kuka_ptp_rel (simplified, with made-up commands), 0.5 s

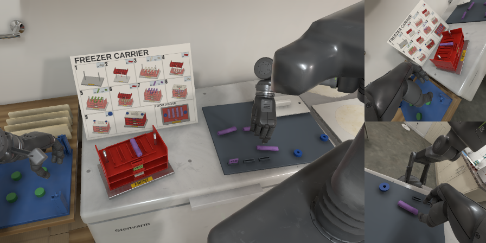R joints 76 62 -90 86 117 -95 -120, 366 -345 78, 1 0 -100, -78 62 0, 14, tips 15 26 124, 15 67 125, 7 44 74, -10 41 66, -21 39 60. L joints 99 62 -102 93 107 -50 -22, 514 281 193, 0 0 -100, -68 73 0, 31, tips 15 -24 124, 23 -70 125, 6 -70 125, -10 -40 66, -21 -39 60. Torso joints 356. Base. Camera -43 246 782, 61 -39 -69, -54 -84 0

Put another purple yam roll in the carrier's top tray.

R: PTP_REL {A1 -2.21, A2 -0.64, A3 -0.27, A4 -1.85, A5 -0.87, A6 1.04, A7 -2.42}
R: GRIP(14.0)
L: GRIP(31.5)
